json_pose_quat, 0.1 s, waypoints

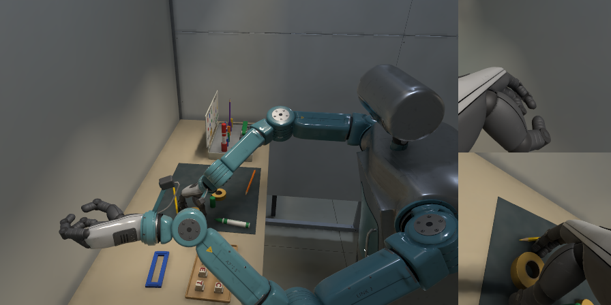R 698 -105 17, 0 0 -100, 86 -50 0, 72, tips 15 3 125, 21 90 126, 4 90 125. L 816 310 357, 90 -43 6, -43 -90 2, 7, tips 18 -31 106, 18 -63 108, 6 -44 74. Base. Camera 457 770 776, 11 -86 -50, -99 -13 -1
{"right": {"position": [0.698, -0.105, 0.017], "rotation": [0.001, 0.867, 0.498, 0.000], "gripper": 0.072, "thumb": [0.015, 0.003, 0.125], "index": [0.021, 0.090, 0.126], "middle": [0.004, 0.090, 0.125]}, "left": {"position": [0.816, 0.310, 0.357], "rotation": [0.165, 0.668, -0.144, 0.711], "gripper": 0.007, "thumb": [0.018, -0.031, 0.106], "index": [0.018, -0.063, 0.108], "middle": [0.006, -0.044, 0.074]}, "base": [0.000, 0.000, 0.000]}

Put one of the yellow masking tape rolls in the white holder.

{"right": {"position": [0.698, -0.105, 0.018], "rotation": [-0.002, 0.867, 0.498, 0.001], "gripper": 0.063, "thumb": [0.015, 0.007, 0.125], "index": [0.021, 0.086, 0.126], "middle": [0.004, 0.085, 0.125]}, "left": {"rotation": [0.165, 0.667, -0.143, 0.712], "thumb": [0.018, -0.031, 0.107]}}
